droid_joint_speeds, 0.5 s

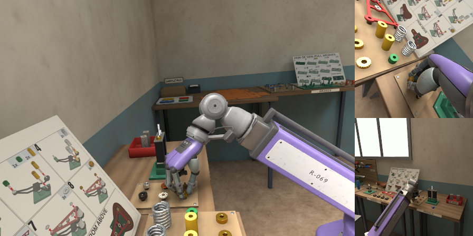R joints 25 125 19 22 -94 -31, 526 -134 846, 0 0 -100, 97 23 0, 10, tips 15 35 122, 24 61 123, 6 60 123, -8 31 78, -18 32 71. Torso joints 263. Base. Camera 632 365 1181, -20 -94 -26, -97 23 -9

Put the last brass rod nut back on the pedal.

[0.01, 0.07, 0.027, 0.00, -0.06, 0.03, 1.00, 0.000, 0.019, -0.006, -0.003, -0.008, -0.003, 0.000, 0.001, -0.002, 0.000, -0.003, -0.013, 0.003, -0.004, -0.014, 0.000, 0.000, 0.000, 0.000]
